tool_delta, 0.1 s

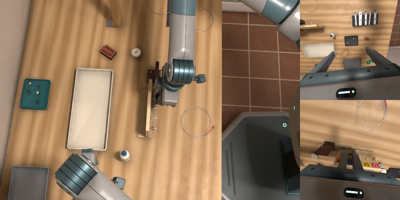R 37 1327 448, -21 98 2, -6 0 -100, 17. L -149 1107 120, 0 100 0, 2 0 -100, 128. Camera 2162, 0 95 32, 100 0 0

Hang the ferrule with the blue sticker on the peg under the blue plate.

R494500504500500500498 L500500500
